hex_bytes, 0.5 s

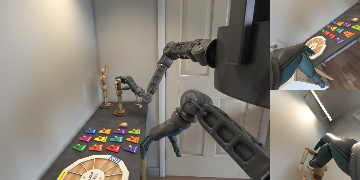R -129 278 1129, -92 4 39, -5 -100 0, 27, tips 15 18 125, 15 76 126, 6 44 74, -10 40 66. L 72 388 523, 0 100 3, 99 1 -16, 96, tips 15 12 123, 21 -106 124, 4 -106 125, -13 -107 122. Camera 524, -1 28 96, 100 5 0

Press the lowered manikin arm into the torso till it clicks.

78E7F481F7AB80983DB9D800800800800800800800800800800800800800800800800800800000800800800800800800800800800800800800
